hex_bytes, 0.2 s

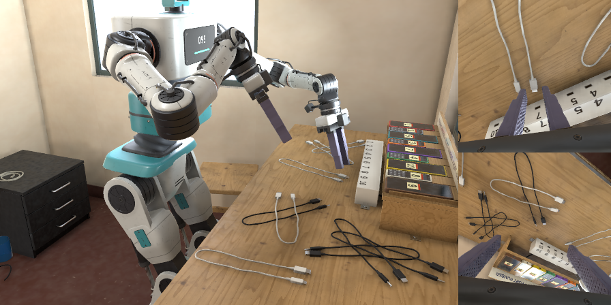R 136 333 987, 52 85 -6, -2 8 100, 128. L 365 508 1176, 25 94 -22, 68 0 74, 30. Base. Camera 557, 0 37 93, 100 0 0

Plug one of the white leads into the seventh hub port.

8008008008008008000008617FE907800800800C34800800800
